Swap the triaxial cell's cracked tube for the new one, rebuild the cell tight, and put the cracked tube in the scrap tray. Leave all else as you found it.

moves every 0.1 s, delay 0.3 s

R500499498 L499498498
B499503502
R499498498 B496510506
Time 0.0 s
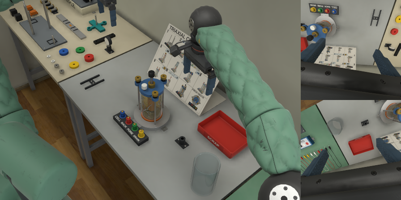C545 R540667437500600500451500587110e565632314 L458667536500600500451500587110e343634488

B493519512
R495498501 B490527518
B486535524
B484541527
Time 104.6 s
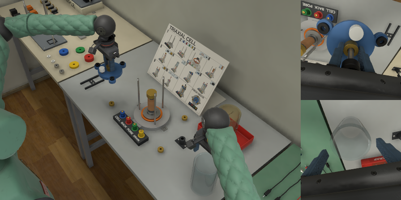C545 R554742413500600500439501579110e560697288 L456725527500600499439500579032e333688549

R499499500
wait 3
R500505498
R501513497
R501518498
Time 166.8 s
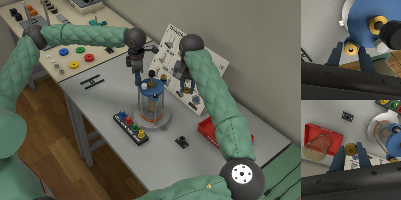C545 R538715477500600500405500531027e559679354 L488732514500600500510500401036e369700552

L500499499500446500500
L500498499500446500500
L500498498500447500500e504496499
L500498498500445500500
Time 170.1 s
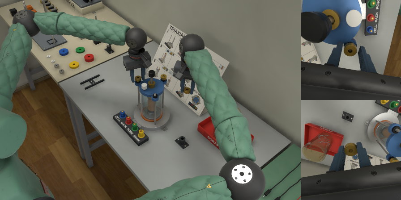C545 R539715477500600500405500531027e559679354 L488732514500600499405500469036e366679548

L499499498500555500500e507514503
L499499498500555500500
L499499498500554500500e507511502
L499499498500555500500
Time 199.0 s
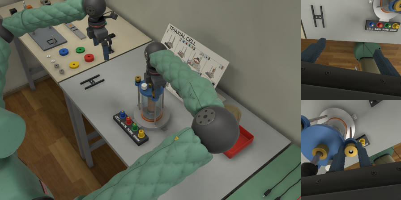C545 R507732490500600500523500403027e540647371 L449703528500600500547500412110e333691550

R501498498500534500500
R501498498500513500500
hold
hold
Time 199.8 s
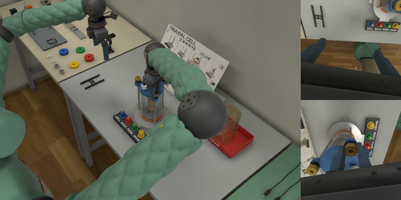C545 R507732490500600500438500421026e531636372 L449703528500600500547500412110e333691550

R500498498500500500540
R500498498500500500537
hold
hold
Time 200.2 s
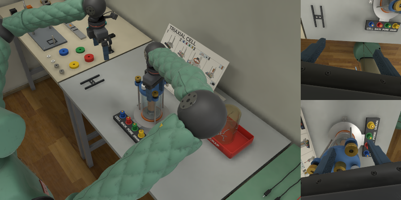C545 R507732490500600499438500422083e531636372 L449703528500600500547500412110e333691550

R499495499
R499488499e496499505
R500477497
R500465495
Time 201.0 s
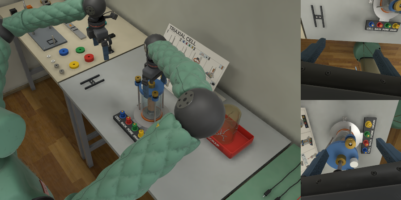C545 R507721489500600500438500422110e529632369 L449703528500600500547500412110e333691550

R504483452
R504486451500500500500
R504487451
R504488455
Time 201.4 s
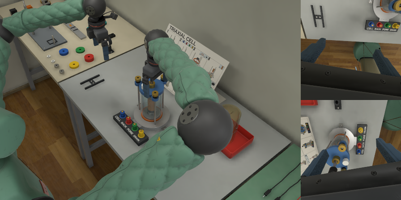C545 R508709474500600500438500422110e530626354 L449703528500600500547500412110e333691550

R503491463e503500471
R502493473
R501495484
hold
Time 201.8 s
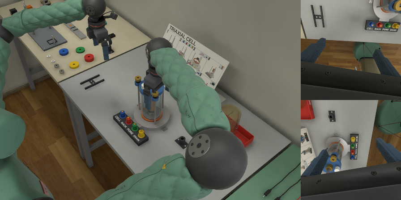C545 R509705456500600500438500422110e532625334 L449703528500600500547500412110e333691550

hold
hold
hold
hold
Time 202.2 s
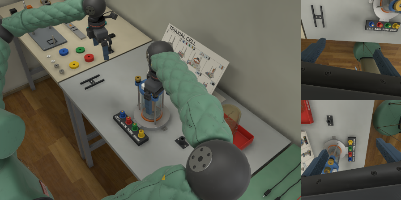C545 R510703449500600500438500422110e532624326 L448703528500600500547500412110e332692550

hold
hold
hold
hold
hold
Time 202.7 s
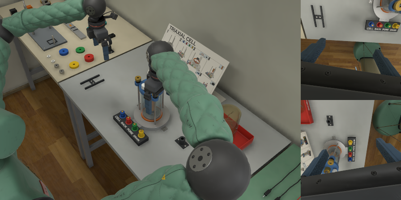C545 R510703449500600500438500422110e532624326 L449703528500600500547500412110e333692550

hold
hold
hold
hold
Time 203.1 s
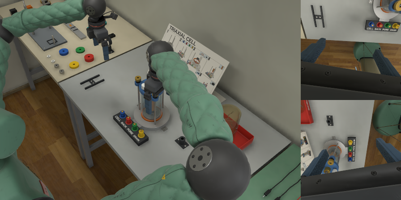C545 R510703449500600500438500422110e532624326 L449703528500600500547500412110e333692550

hold
hold
hold
hold
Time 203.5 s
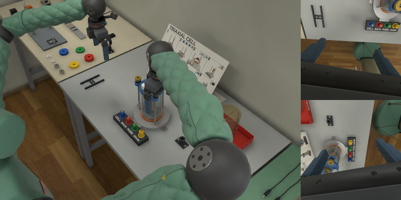C545 R510703449500600500438500422110e532624326 L449703528500600500547500412110e333692550

done
